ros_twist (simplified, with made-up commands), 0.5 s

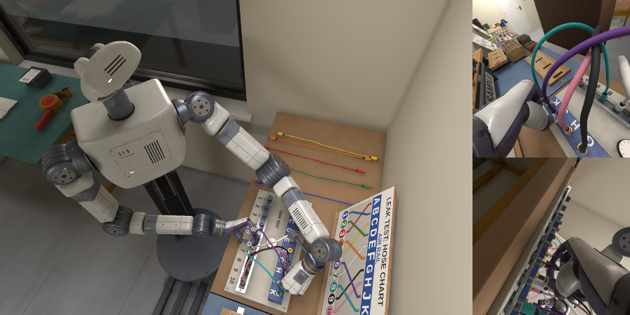R 415 241 48, 90 36 -26, -37 93 1, 1, tips 18 35 106, 19 57 107, 7 45 62, -11 43 55, -22 42 50. L 588 241 91, -30 -14 -94, -44 90 1, 2, tips 15 -33 124, 16 -56 126, 6 -45 63, -10 -42 56, -22 -42 51. Base. Camera 808 52 1203, -55 21 -81, 46 89 -8

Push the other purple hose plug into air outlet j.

right_twist: {linear: {x: 0.000, y: 0.000, z: 0.000}, angular: {x: 0.00, y: 0.00, z: 0.00}}
right_gripper: {position: 0.000}
right_thumb: {thumb_x: 0.000, thumb_y: 0.000, thumb_z: 0.000}
right_index: {index_x: 0.000, index_y: 0.000, index_z: 0.000}
right_middle: {middle_x: 0.000, middle_y: 0.000, middle_z: 0.000}
right_ring: {ring_x: 0.000, ring_y: 0.000, ring_z: 0.000}
right_little: {little_x: 0.000, little_y: 0.000, little_z: 0.000}
left_twist: {linear: {x: -0.001, y: 0.000, z: -0.007}, angular: {x: 0.03, y: 0.01, z: 0.00}}
left_gripper: {position: 0.000}
left_thumb: {thumb_x: 0.002, thumb_y: -0.019, thumb_z: -0.009}
left_index: {index_x: 0.005, index_y: 0.020, index_z: -0.012}
left_middle: {middle_x: 0.000, middle_y: 0.000, middle_z: 0.000}
left_ring: {ring_x: 0.000, ring_y: 0.000, ring_z: 0.000}
left_little: {little_x: 0.000, little_y: 0.000, little_z: 0.000}
cmd_vel: {linear: {x: 0.000, y: 0.000}, angular: {z: 0.000}}
